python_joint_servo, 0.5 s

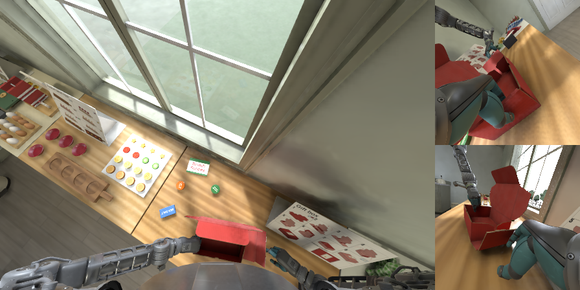R joints -9 60 -101 81 -125 -58 173, -44 -266 62, 0 48 -88, 80 52 29, 29, tips 15 16 124, 15 78 125, 6 43 74, -10 40 66. L joints -10 53 -80 103 -24 -4 5, 28 112 51, 19 -16 -97, 14 98 -13, 0, tips 15 -33 124, 17 -52 125, 7 -45 63, -10 -43 55. Torso joints 675. Base. Head 0 69. Camera 216 0 963, 36 0 -93, 0 -100 0
right.servo_j([-0.165, 1.055, -1.770, 1.413, -2.176, -1.009, 3.015])
right.gripper.move(0.029)
right.move_thumb(0.015, 0.016, 0.124)
right.move_index(0.015, 0.078, 0.125)
right.move_middle(0.006, 0.043, 0.074)
right.move_ring(-0.010, 0.040, 0.066)
left.servo_j([-0.177, 0.927, -1.403, 1.800, -0.412, -0.064, 0.085])
left.gripper.move(0.000)
left.move_thumb(0.015, -0.033, 0.124)
left.move_index(0.017, -0.052, 0.125)
left.move_middle(0.007, -0.045, 0.063)
left.move_ring(-0.010, -0.043, 0.055)
torso.move(0.675)
base.move(0.000, 0.000, 0.000)
head.move(0.000, 1.199)

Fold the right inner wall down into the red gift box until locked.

right.servo_j([-0.083, 1.027, -1.889, 1.384, -2.115, -1.053, 3.011])
right.gripper.move(0.030)
right.move_middle(0.005, 0.043, 0.074)
left.servo_j([-0.178, 0.918, -1.397, 1.777, -0.413, -0.051, 0.084])
left.move_thumb(0.017, -0.052, 0.117)
left.move_index(0.020, -0.033, 0.116)
left.move_middle(0.007, -0.045, 0.064)
left.move_ring(-0.010, -0.043, 0.056)
base.move(0.000, 0.000, 0.001)
head.move(0.000, 1.198)
